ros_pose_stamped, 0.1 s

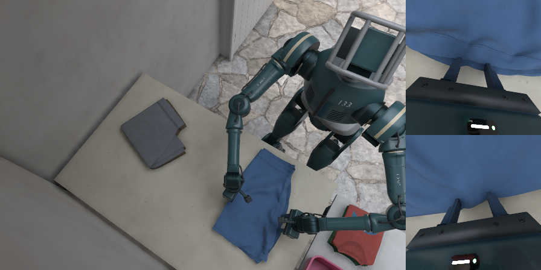R 560 -20 27, -2 10 -100, 97 26 1, 60. L 495 215 21, 17 -34 -93, -90 -43 -1, 52. Base. Camera 835 157 1498, -23 -31 -92, -75 66 -4
right_pose: {position: {x: 0.5600, y: -0.0195, z: 0.0268}, orientation: {x: -0.608, y: -0.792, z: -0.033, w: 0.037}}
right_gripper: {position: 0.0596}
left_pose: {position: {x: 0.4948, y: 0.2146, z: 0.0207}, orientation: {x: 0.830, y: -0.525, z: 0.163, w: 0.099}}
left_gripper: {position: 0.0517}
base: {forward: 0.0000, left: 0.0000, turn_left: 0.000}

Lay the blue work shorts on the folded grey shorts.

right_pose: {position: {x: 0.5599, y: -0.0194, z: 0.0248}, orientation: {x: -0.608, y: -0.792, z: -0.033, w: 0.037}}
left_pose: {position: {x: 0.4948, y: 0.2145, z: 0.0205}, orientation: {x: 0.830, y: -0.525, z: 0.163, w: 0.099}}
base: {forward: 0.0000, left: 0.0001, turn_left: 0.000}
